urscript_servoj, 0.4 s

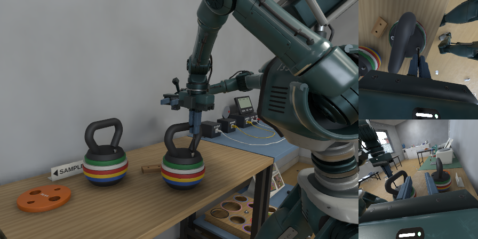R joints 80 77 -97 81 5 72 -108, 476 -326 264, 25 97 -1, 97 -25 0, 34. L joints 134 -8 -121 98 -44 54 136, 347 -90 210, 2 -3 -100, -84 54 -3, 6. Torso joints 375. Base. Camera 304 751 412, 11 -97 -20, -99 -12 3
servoj([1.3975, 1.3468, -1.6928, 1.4125, 0.0930, 1.2631, -1.8782]) # right
rq_move(176) # right
servoj([2.3308, -0.1470, -2.1205, 1.7089, -0.7630, 0.9473, 2.3777]) # left
rq_move(242) # left
set_torso([0.375])
set_base([0.000, 0.000, 0.0000])

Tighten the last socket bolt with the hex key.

servoj([1.3974, 1.3455, -1.6930, 1.4105, 0.0934, 1.2638, -1.8784]) # right
servoj([2.2974, -0.1336, -2.1058, 1.7103, -0.8131, 0.9608, 2.2398]) # left
rq_move(255) # left
